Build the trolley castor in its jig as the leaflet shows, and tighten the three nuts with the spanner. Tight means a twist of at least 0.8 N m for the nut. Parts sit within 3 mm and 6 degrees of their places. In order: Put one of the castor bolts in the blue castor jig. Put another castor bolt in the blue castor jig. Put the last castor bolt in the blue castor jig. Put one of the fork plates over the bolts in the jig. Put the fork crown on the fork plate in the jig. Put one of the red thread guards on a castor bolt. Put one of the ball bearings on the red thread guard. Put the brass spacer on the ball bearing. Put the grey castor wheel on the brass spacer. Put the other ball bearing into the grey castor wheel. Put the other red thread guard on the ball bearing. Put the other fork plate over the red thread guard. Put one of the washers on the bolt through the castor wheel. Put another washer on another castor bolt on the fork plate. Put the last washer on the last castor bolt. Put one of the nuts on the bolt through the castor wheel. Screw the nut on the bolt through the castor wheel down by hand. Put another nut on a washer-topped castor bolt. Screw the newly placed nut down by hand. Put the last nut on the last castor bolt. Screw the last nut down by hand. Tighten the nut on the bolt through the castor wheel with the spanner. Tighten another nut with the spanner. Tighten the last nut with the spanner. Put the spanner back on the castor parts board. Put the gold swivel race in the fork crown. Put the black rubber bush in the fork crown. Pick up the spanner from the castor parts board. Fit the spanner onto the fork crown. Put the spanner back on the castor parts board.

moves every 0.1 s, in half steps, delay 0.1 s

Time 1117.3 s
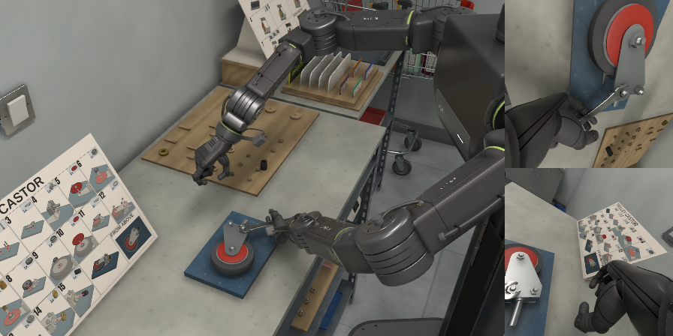C537 R475699497500600500412500452015t514520591i514559591m505536562r491534556l482533550e542634564 L510718488462500592500400501007t512469604i520449606m505450604r491464547l482465543e555649395

hold
Li500501500
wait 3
L501498501
Li500502500
hold
hold
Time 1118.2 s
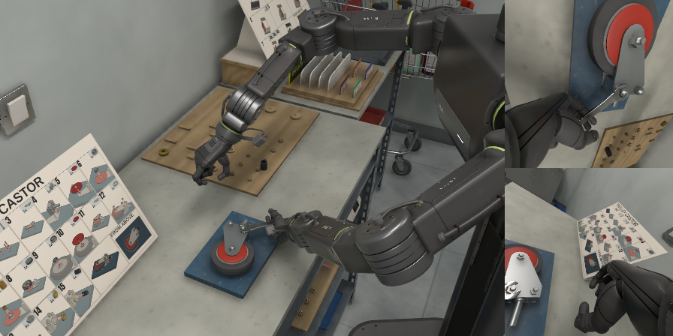C537 R475699497500600500412500452015t514520591i514559591m505536562r491534556l482533550e542634564 L510718488461500592500400501006t512469604i519449605m506450604r491464547l482465543e554649396

Lt501497501i501500500m500503501r500502508l501502507
hold
Lt500496500m500504501
Lt500496500m500505500l500500502
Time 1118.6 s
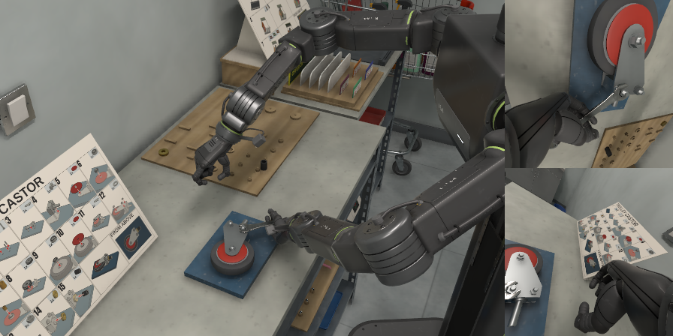C537 R475699497500600500412500452015t514520591i514559591m505536562r491534556l482533550e542634564 L510718488461500592500400501003t513467605i520449606m506453605r491466554l482467549e554649396

L503500500i499502500r500500501
Lt501492497i499505498m499503498r501500500l500500499
L503502497500504500500t502483492i498510497m499506496r500500498l500500498
L505502493500512500500t503475486i498513495m499511493l501500498
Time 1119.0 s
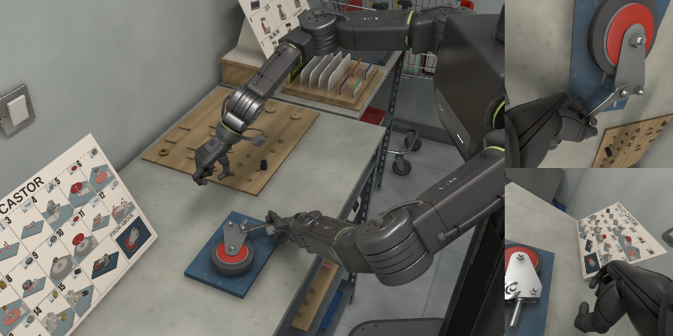C537 R475699497500600500412500452015t514520591i514559591m505536562r491534556l482533550e542634564 L510718488461500592500400501000t513461604i520451605m505455605r492466555l482467550e555649396

L507502486500520500500t503477486i498512495m499511493r500500498l501500498
L505502482500524500500i497513494m498511493r500500498l501500498
L506500479501526501500i497512495m497511494r500500498l500500498
L506500479500528500500r500500498l500500498
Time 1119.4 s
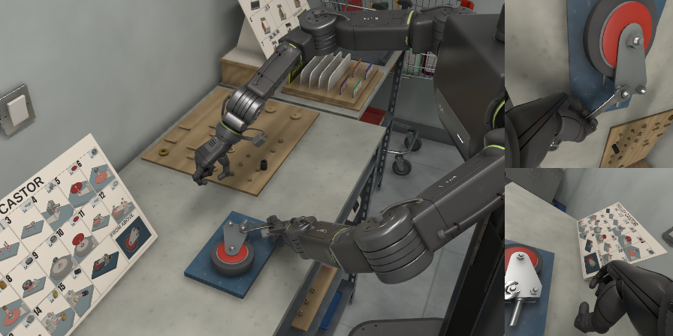C537 R475699497500600500412500452015t514520591i514559591m505536562r491534556l482533550e542634564 L511719486472500596500400500000t515457602i520453605m507457604r492466552l483467547e554647395

L505500482500524500500r500500498l500500498
Lr500500498
L503500495t502480488r500500498l500499498
Lr500499498
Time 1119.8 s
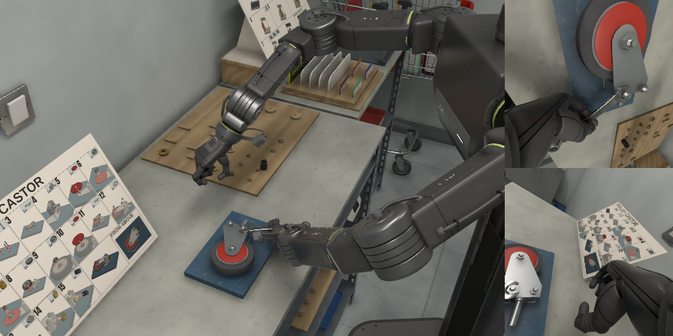C537 R475699497500600500412500452015t514520591i514559591m505536562r491534556l482533550e542634564 L512719484484500599500400500000t514456602i521453605m506457604r492466550l482467545e554646395

hold
Ll500499499
Lr500499499
hold
Ll500499500
Lr499499499
L503498495500506500500
L504498489500514500500
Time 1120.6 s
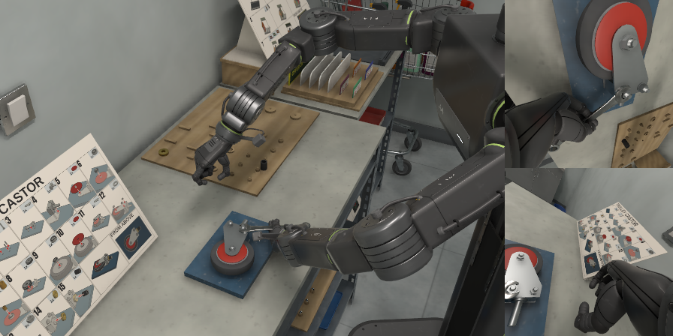C537 R475699497500600500412500452015t514520591i514559591m505536562r491534556l482533550e542634564 L512719484484500599500400500000t514456602i521453605m506457604r492465547l482465543e554646395

L504498486499518501500
hold
hold
hold
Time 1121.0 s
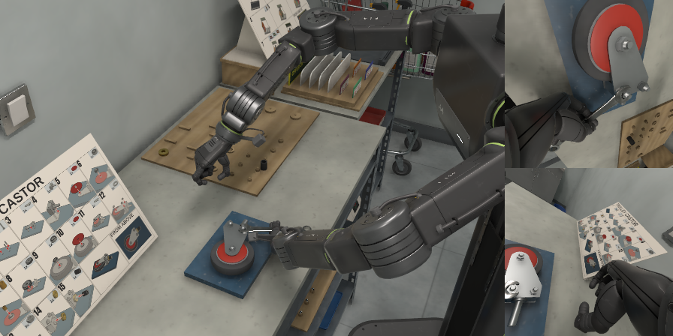C537 R475699497500600500412500452015t514520591i514559591m505536562r491534556l482533550e542634564 L513719482492501600501400501000t514456602i521453605m506457604r491464547l482465543e553645396

hold
hold
L502498490500510500500
L501498486500518500500
L501498486500516500500e492496512
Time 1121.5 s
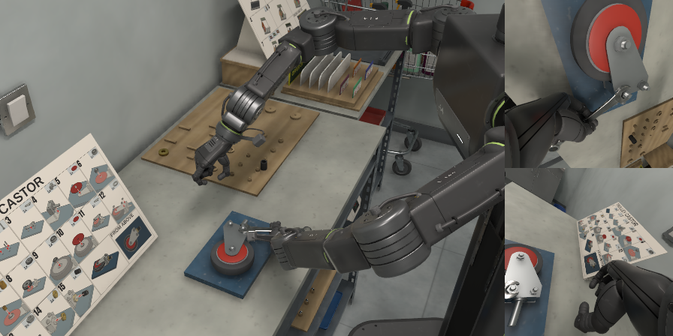C537 R475699497500600500412500452015t514520591i514559591m505536562r491534556l482533550e542634564 L513719481496501600501400501000t514456602i521453605m506457604r491464547l482465543e553645396

Le492496512
hold
hold
hold
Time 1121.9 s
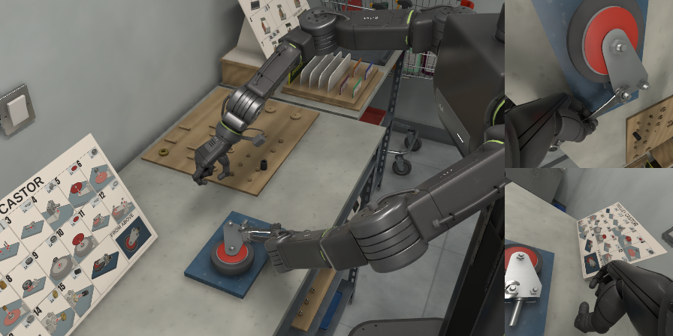C537 R475699497500600500412500452015t514520591i514559591m505536562r491534556l482533550e542634564 L513719480501500600500400500000t514456602i521453605m506457604r491464547l482465543e552644397

L501498492500510500500
L501498486500518500500
L501498486500516500500
L501498492500510500500
L502498496
